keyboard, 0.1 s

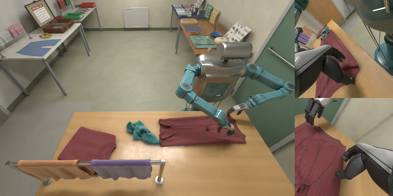R 567 907 516, 0 100 0, 98 0 -22, 46, tips 15 17 125, 21 78 125, 4 78 126. L 735 934 704, 0 100 0, 100 0 4, 68, tips 15 -5 124, 21 -88 126, 4 -88 125. Base. Camera 1793, 0 72 70, 100 1 0

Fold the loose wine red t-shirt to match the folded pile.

R> d18 f2 s3 q2 z5 thumb 1 3 0 index 0 -3 0 middle 0 -3 0 L> a2 f2 s1
